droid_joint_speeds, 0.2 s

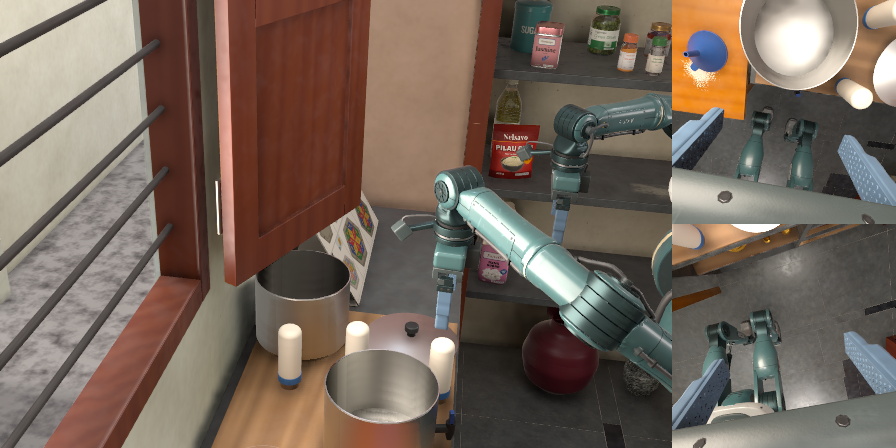R joints -7 131 37 115 -43 92 -137, 322 -263 356, 0 0 -100, 0 -100 0, 110. L joints 128 15 -109 67 -53 98 -132, 503 82 355, 0 0 -100, 0 -100 0, 110. Torso joints 335. Base. Camera 444 1229 1092, 19 -86 -47, -97 -23 3

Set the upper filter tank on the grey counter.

[0.00, 0.01, 0.01, 0.00, 0.01, 0.00, 0.01, 0.00, 0.00, 0.01, 0.00, 0.01, 0.00, 0.00, 0.00, 0.00, 0.000, 0.109, -0.160, -0.31]
